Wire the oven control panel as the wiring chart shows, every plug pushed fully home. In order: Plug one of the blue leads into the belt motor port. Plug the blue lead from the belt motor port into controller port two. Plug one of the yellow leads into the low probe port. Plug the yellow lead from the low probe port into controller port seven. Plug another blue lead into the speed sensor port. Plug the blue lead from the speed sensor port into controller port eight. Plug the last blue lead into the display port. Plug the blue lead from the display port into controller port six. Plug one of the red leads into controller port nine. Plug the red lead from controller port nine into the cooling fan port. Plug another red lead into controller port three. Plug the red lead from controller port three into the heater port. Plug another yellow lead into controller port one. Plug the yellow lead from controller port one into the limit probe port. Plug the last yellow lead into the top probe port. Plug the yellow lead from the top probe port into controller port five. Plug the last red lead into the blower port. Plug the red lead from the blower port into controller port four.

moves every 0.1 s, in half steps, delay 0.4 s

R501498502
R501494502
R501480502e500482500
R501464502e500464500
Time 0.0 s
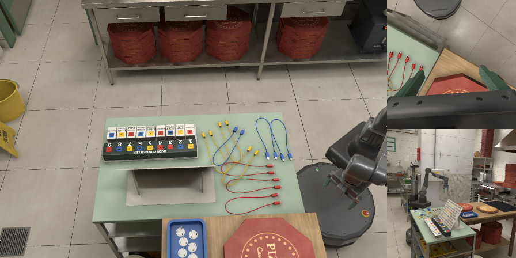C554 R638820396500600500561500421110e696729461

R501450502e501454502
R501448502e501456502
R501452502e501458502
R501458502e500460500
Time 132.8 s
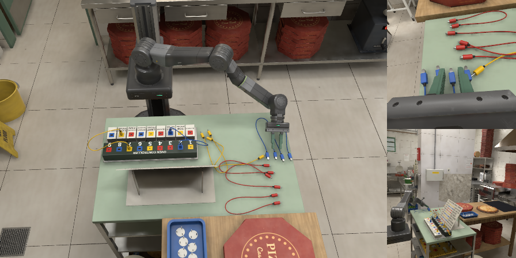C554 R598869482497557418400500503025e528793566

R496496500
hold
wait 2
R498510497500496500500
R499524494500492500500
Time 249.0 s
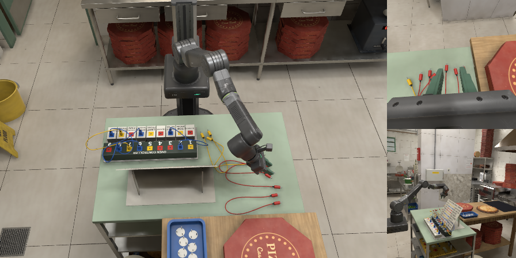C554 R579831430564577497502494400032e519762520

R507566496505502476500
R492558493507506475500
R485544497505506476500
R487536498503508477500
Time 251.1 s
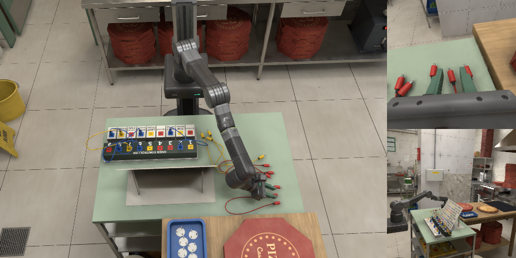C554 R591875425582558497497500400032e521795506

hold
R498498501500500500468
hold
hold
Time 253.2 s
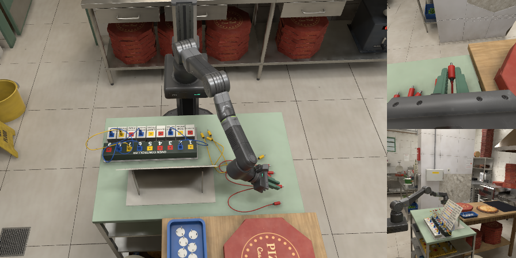C554 R591853425583555492495493400014e520779511

R504390491492514493500
R505390488492516493500
R505390488492518491500
R506390485493518488500
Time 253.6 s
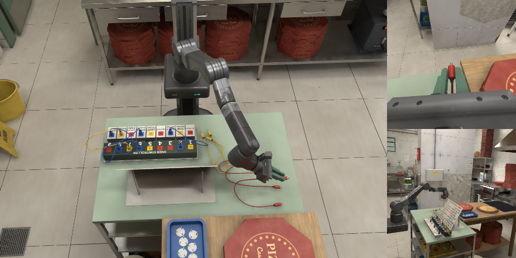C554 R592830423584551484489488401014e518765517

R506388485492520486500
R506388483494520485500
R506388483495520482500
R508388482494522481500
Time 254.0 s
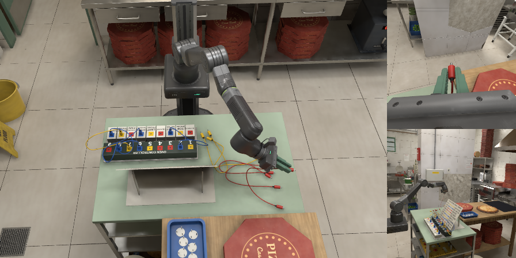C554 R593807420584546472477483404014e517755524

R508390482494522478500
R506390483495522475500
R505400484495520475500
R506404485495518475500
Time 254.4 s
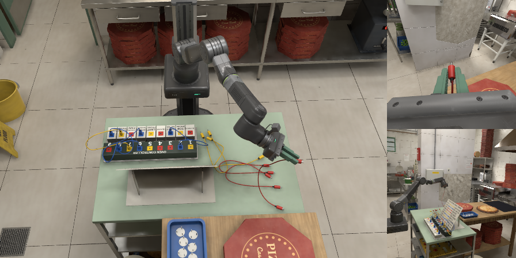C554 R595783416584535458462482409014e517748530

R504414486498516476500
R502424487496514477500
R501436490495512480500
R502444492496508481500
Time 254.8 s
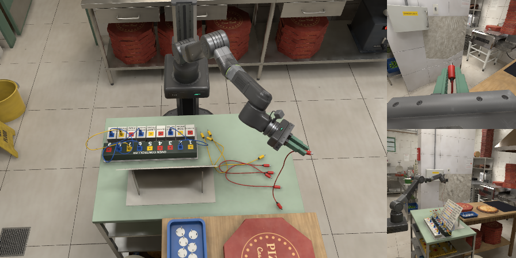C554 R597761412580519444445487417014e518744534

R501452493497506483500
R499464494498506485500
R501478497
R503492501
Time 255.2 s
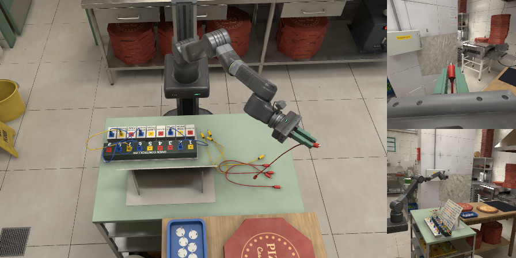C554 R598745408576505435435495424014e520744535

hold
hold
R497496502
hold
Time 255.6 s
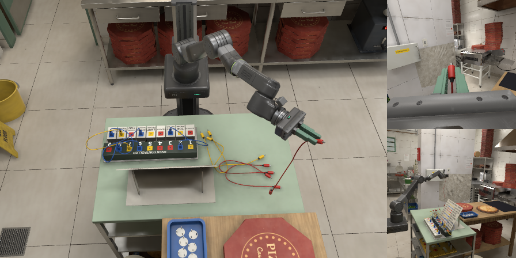C554 R599737407574497432432501426014e521746534

hold
hold
hold
hold
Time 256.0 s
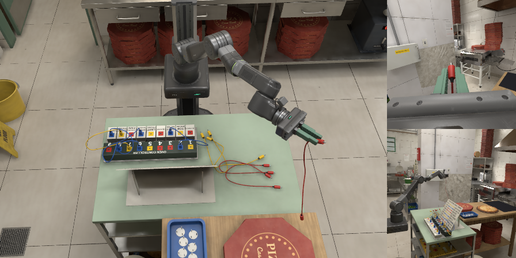C554 R599737407574496432432501426014e521746534

hold
hold
hold
hold
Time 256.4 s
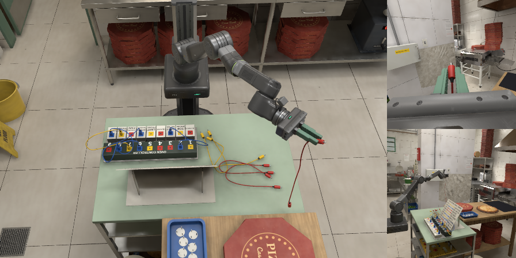C554 R599737406574496432432501426014e521746534

hold
hold
hold
hold
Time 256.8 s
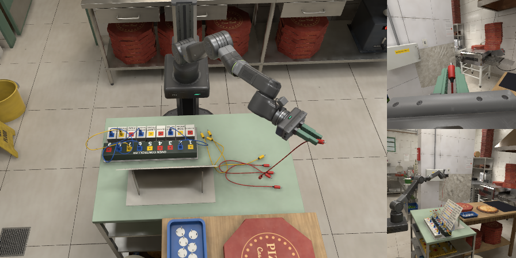C554 R599737406574496432432501426014e521746534

hold
hold
hold
R488504502
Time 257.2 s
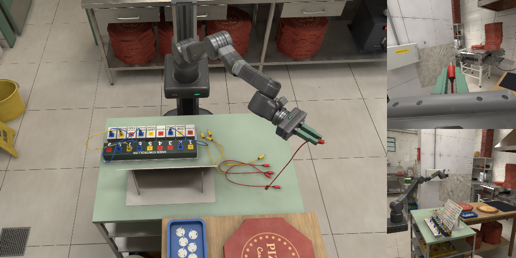C554 R599737406574496432432501426014e521746534

R478510501501500502500
R469514499
R467518498502498503500
R462522498
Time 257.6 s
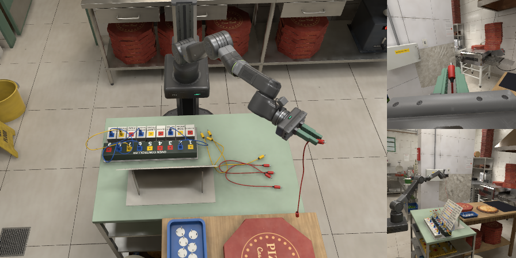C554 R599737406574496432432501426014e521746534

R457526497
R454526496503498501500
R454526496
R457526497
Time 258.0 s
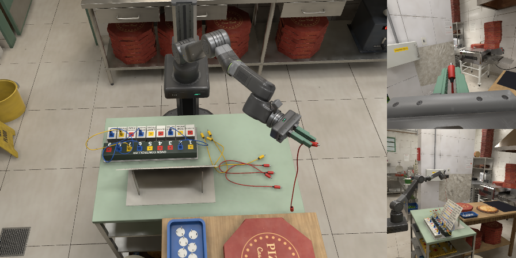C554 R594741406574498433432500426014e518744534

R459524496
R462520498
R467518498
R472516500
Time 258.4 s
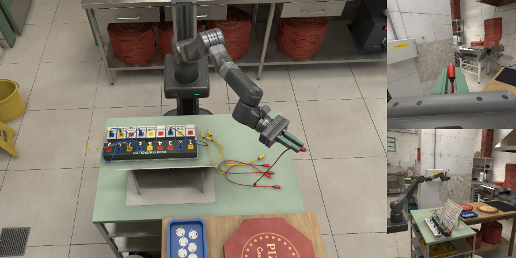C554 R585747405575500433433501425014e513742534

R476512498
R479510500
R485508502
hold
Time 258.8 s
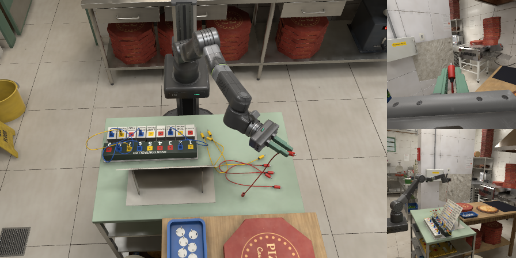C554 R578752404575500433433501425014e508741534

R495498503
hold
hold
hold
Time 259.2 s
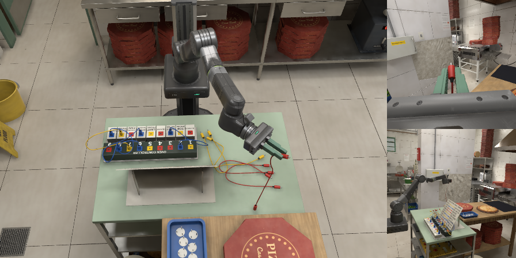C554 R574755403575500433433501425014e506741533

hold
hold
hold
hold
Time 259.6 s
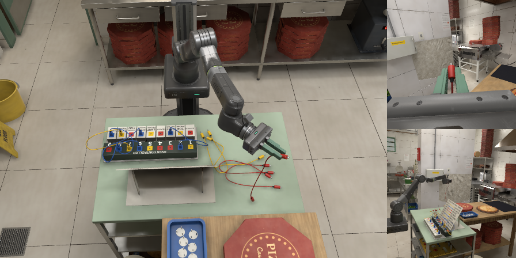C554 R573755403575500433433501425014e506741533

hold
hold
hold
hold
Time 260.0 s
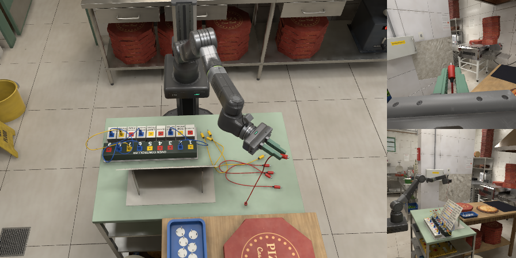C554 R573755403575500433433501425014e506741533

hold
hold
hold
hold
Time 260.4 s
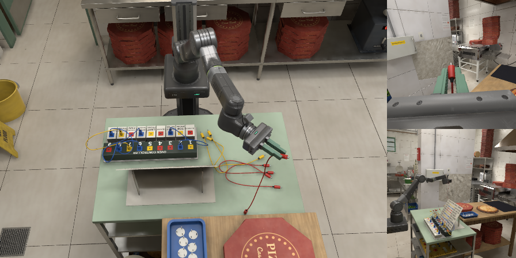C554 R573755403575500433433501425014e506741533

hold
hold
hold
hold
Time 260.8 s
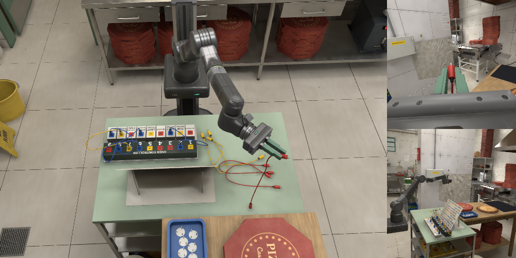C554 R573755403575500433433501425014e506741533

hold
hold
hold
hold
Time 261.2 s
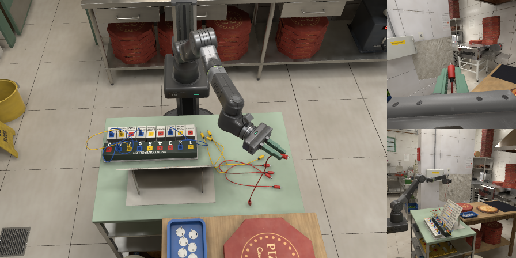C554 R573755403575500433433501425014e506741533

hold
hold
hold
hold
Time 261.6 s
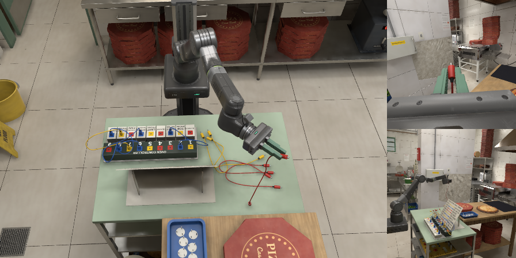C554 R573755403575500433433501425014e506741533

hold
R493498499
R485494497
R474476499499502498500
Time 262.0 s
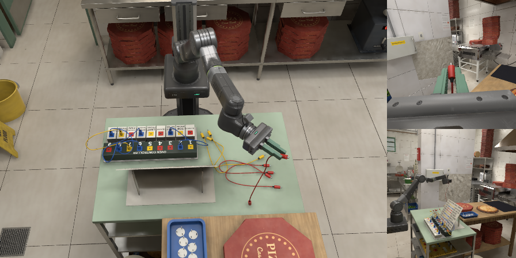C554 R573755403575500433433501425014e506741533

R466454501497504499500
R455438502497504499500
R447432500497506499500
R441438497497506499500
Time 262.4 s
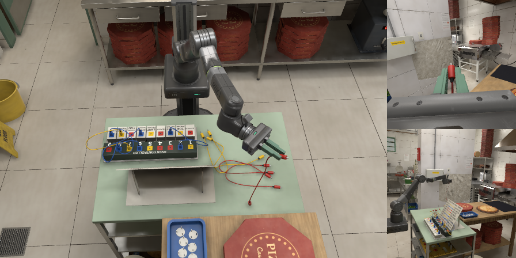C554 R572755402575500433433501425014e505741533

R435444495499506498500
R424462492503510501500
R414478491504514502500
R406488491504516502500
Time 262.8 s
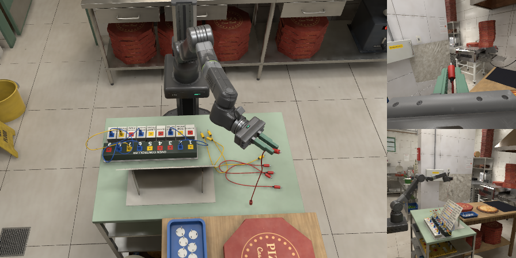C554 R563743402572498431431500428014e502738535

R396492490501518502500
R387494491501518502500
R384496490501518502500
R384498490503518501500
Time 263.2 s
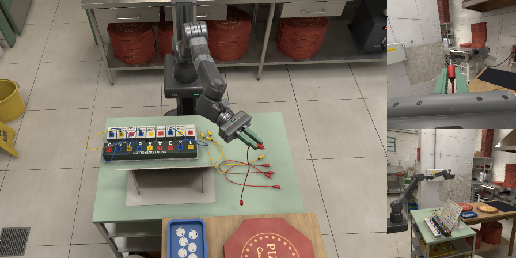C554 R547735400567499426426500433014e497735538

R384500490503518501500
R382500491504518502500
R382504491504518502500
R382506491504520502500
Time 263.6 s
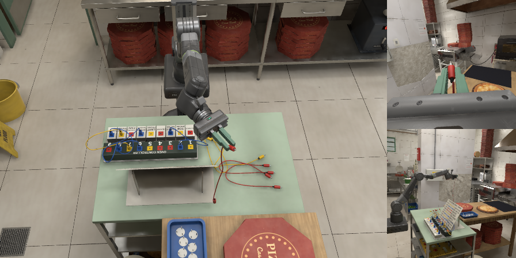C554 R524734398557501418418500443014e489731541

R382508491504520502500
R383508493503520501500
R384508494503520501500
R384504494503520501500
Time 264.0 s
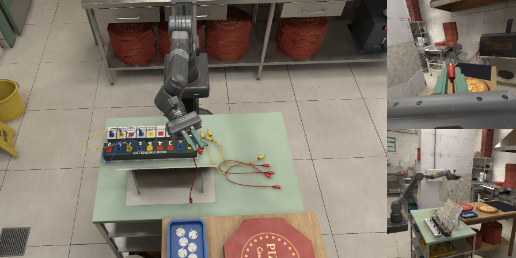C554 R499735396546504411411501454014e482731542

R383502497503520501500
R383502497501520502500
R384500499501520502500
R387500500503520501500
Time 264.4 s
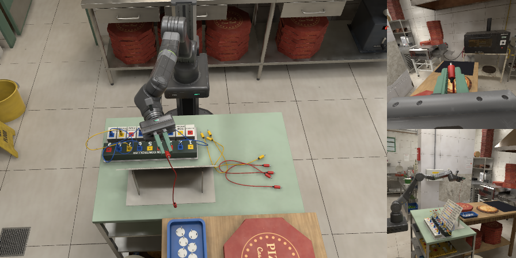C554 R473737394533507406406501467014e475731541

R391498502501520502500
R395502504501522502500
R400500506501522502500
R407502507500522500500
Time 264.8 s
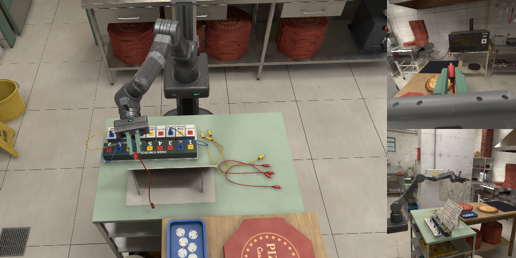C554 R448738393519509402402500481014e468734539

R410504507502522499500
R419508507502520499500
R424508508502518499500
R436510509502516499500
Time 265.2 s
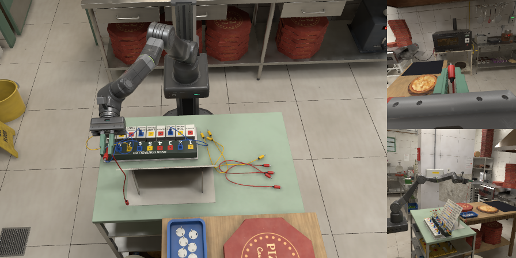C554 R424738393504510401400500496014e462737537

R448508509502514499500
R458508508502510499500
R465504508502508499500
R470500508
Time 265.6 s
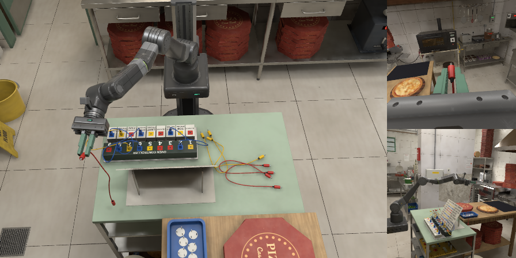C554 R404740394488512401401501512014e456742534

R477498508
R485500506
hold
hold
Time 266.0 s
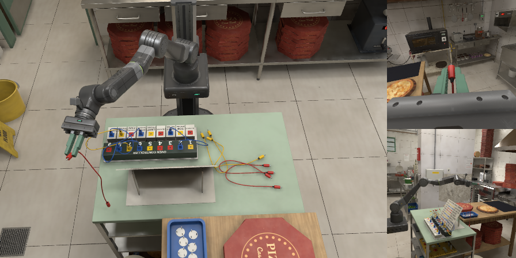C554 R395742395482513403402501519014e454743533

hold
hold
hold
R506496503
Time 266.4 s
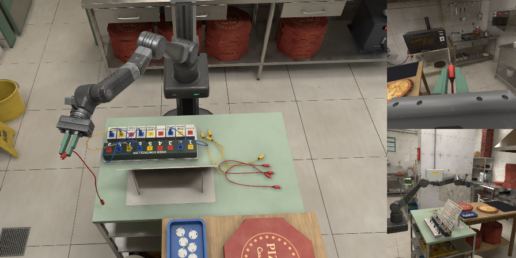C554 R391742396481514403402501519014e452745532

R507496505
R507496505
hold
hold
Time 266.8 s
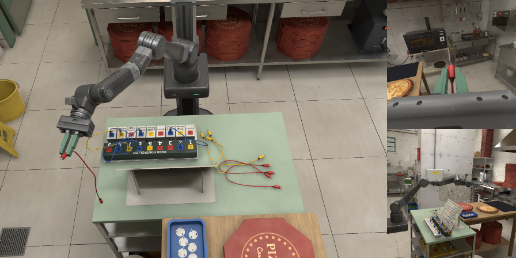C554 R392742396481513403402501519014e452745532

hold
hold
hold
hold
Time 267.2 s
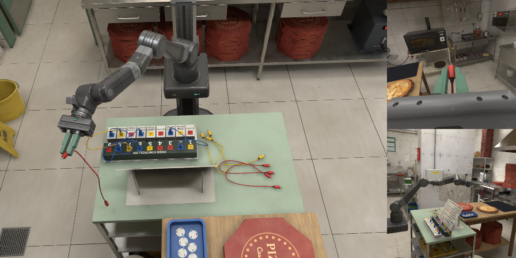C554 R392742396481513403402501519014e453744533

hold
hold
hold
hold
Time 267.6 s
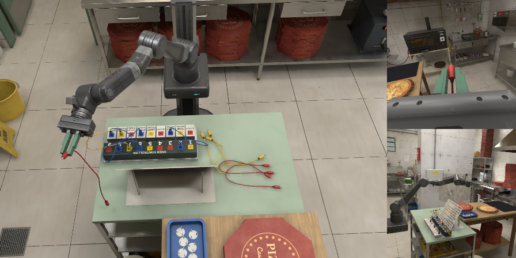C554 R392742396481513403402501519014e453744533

hold
hold
hold
hold
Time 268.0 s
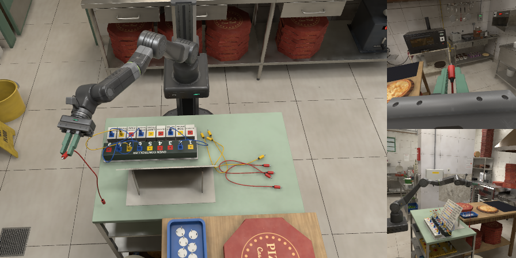C554 R392742396481513403402501519014e453744533

hold
hold
hold
R498498505
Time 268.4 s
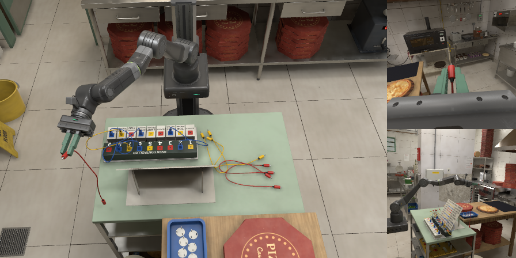C554 R392742396481513403402501519014e453744533

R496500509
R494508510502502499500
R496516509503502498500
R498522505505500497500
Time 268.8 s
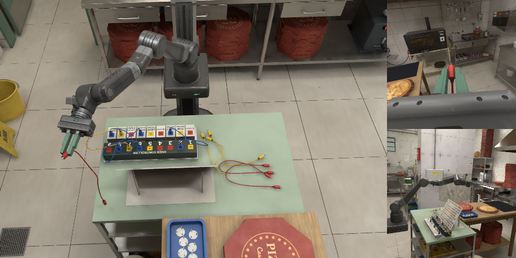C554 R392742396481513403402501519014e453744533

R498522505505500497500
R497524506504502500500
R496522509504502500500
R496520509503500498500
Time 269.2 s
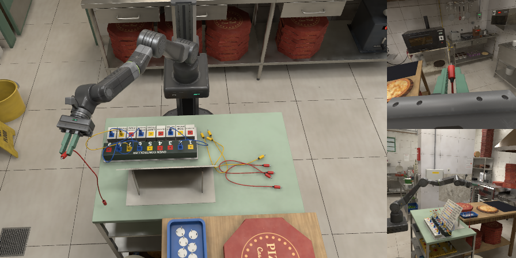C554 R391744398480515403402502520014e453743534

R497520511505500497500
R498520513506502499500
R499520514506502499500
R501524513505500497500
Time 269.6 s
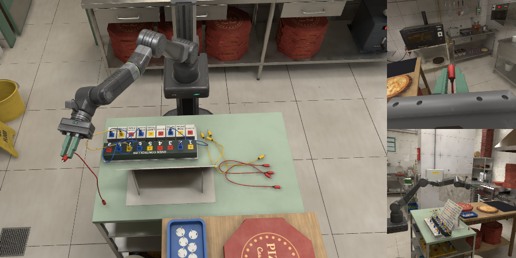C554 R390750398480519404402502521014e452743534

R500528512505500497500
R499532514507502496500
R501530518508502498500
R502518515
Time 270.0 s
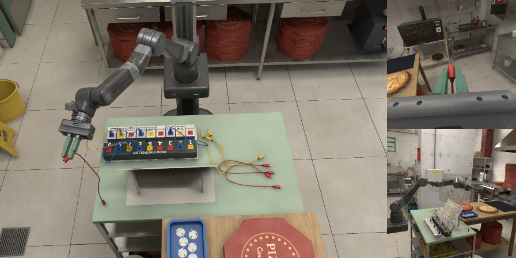C554 R389755400480523405402503522014e452742535

R501504506502500499500
hold
R504498502
hold
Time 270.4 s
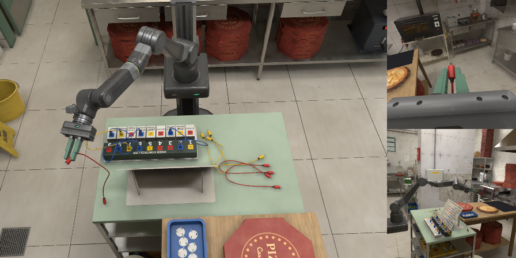C554 R388762403480528406403504523014e452741536

hold
hold
hold
hold
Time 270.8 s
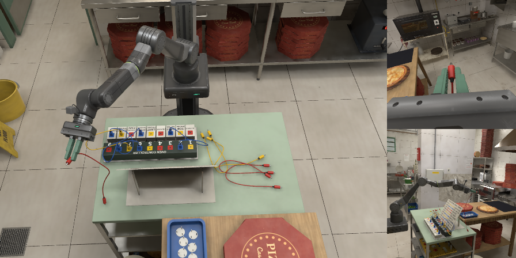C554 R388763403480529406403505523014e452741536

hold
hold
R503498505501498502500
R502504520507496508500
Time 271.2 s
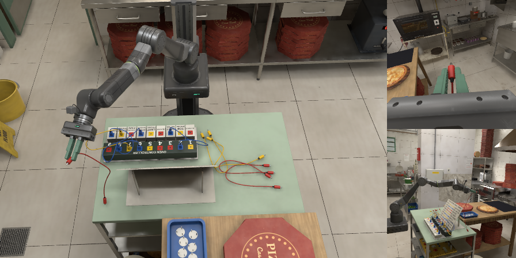C554 R388763403480529406403505523014e452741537

R501508534513492515500
R503510542518486524500
R503516542521478534500
R504522544524472539500
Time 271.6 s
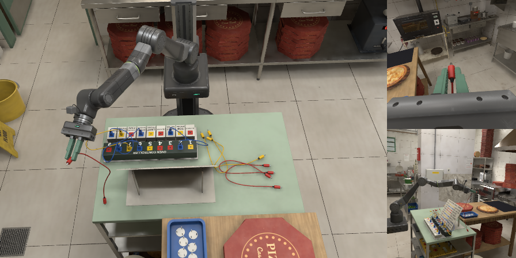C554 R388763404480529406403504522014e452741537

R504524548526468543500
R505526554527464547500
R506528556523458549500
R506530559522454547500
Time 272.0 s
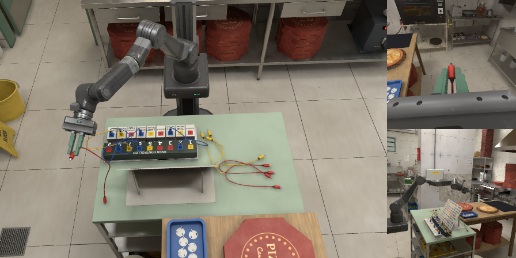C554 R388766411484537409402485511014e452737541

R505532557520454548500
R504532560518452547500
R507534561517450546500
R505534562514448545500
